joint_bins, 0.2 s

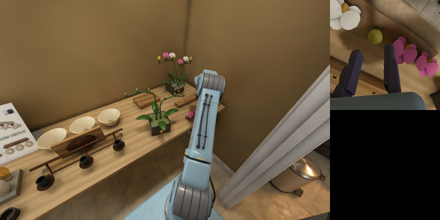R joints 53 53 7 68 -40 71 -102, 452 -517 103, -15 -14 -98, -70 72 1, 33. Torso joints 480. Camera 9 136 696, 61 -43 -66, -58 -82 0

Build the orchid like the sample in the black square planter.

128 129 128 127 128 128 128 116 128
